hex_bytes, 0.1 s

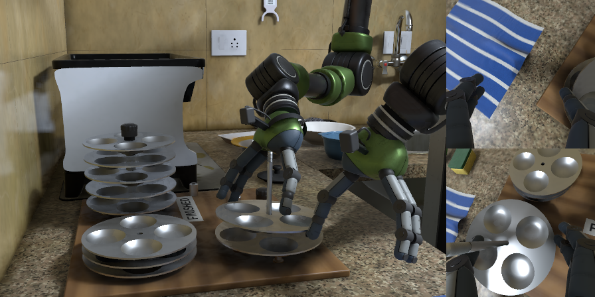R 51 250 758, -37 83 -41, -62 11 78, 119, tips 0 -71 146, 12 69 147, -12 62 148. L 177 257 609, -24 90 -37, -66 13 74, 125, tips 0 74 143, 12 -68 147, -12 -68 147. Camera 1188, 0 22 98, 100 0 0

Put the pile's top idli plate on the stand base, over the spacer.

8058058058008008003098008008008008008008008137FC8047F88028008008000008007F580C800800800800800800
